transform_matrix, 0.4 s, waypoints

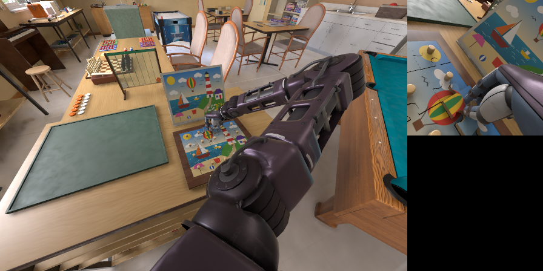R 300 -499 38, 7 6 -100, 96 -28 5, 4, tips 12 29 105, 20 43 105, 5 48 105, -8 35 51, -18 34 46. Base. Head -60 48. Camera 89 -72 511, 34 -58 -74, -87 -50 0
matrix: 0.274 0.959 0.066 0.300 0.959 -0.278 0.058 -0.499 0.074 0.048 -0.996 0.038; gripper: 0.004; thumb: 0.012 0.029 0.105; index: 0.020 0.043 0.105; middle: 0.005 0.048 0.105; ring: -0.008 0.035 0.051; little: -0.018 0.034 0.046
base: 0.000 0.000 0.000
head: -1.047 0.836

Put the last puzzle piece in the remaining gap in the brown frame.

matrix: 0.274 0.959 0.067 0.299 0.959 -0.278 0.058 -0.496 0.074 0.049 -0.996 0.037; gripper: 0.000; thumb: 0.012 0.034 0.104; index: 0.020 0.042 0.105; middle: 0.005 0.045 0.104; ring: -0.008 0.035 0.050; little: -0.018 0.033 0.047
head: -1.042 0.837
